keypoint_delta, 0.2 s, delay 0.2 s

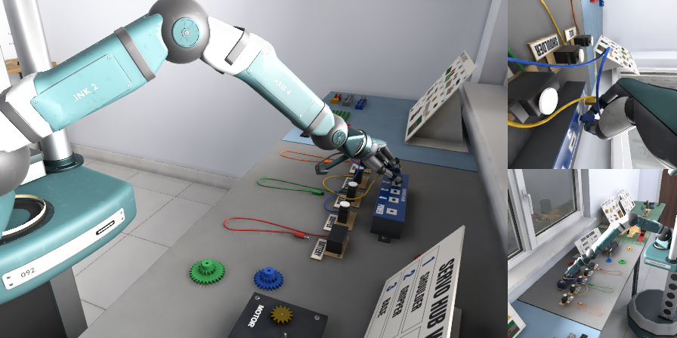R 341 389 762, 69 69 -23, 45 -16 88, 0, tips 9 40 123, 16 61 127, 7 45 63. Base. Camera 452, 0 44 90, 100 -1 0

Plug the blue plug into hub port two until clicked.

R498510497497503499497503499t509525489i506466484m500500500 B500500500
